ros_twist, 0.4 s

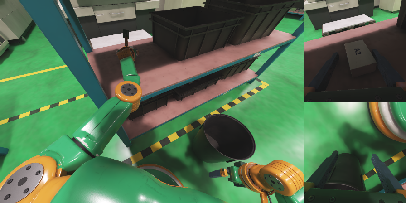R 218 -246 275, 0 0 -100, 0 100 0, 80. L 659 334 498, 84 42 -34, 44 -90 -2, 80. Camera 124 22 782, 59 19 -78, 30 -95 0

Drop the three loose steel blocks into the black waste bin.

right_twist: {linear: {x: 0.000, y: 0.000, z: 0.000}, angular: {x: 0.00, y: 0.00, z: 0.00}}
right_gripper: {position: 0.080}
left_twist: {linear: {x: -0.001, y: 0.000, z: 0.001}, angular: {x: 0.00, y: 0.00, z: 0.00}}
left_gripper: {position: 0.040}
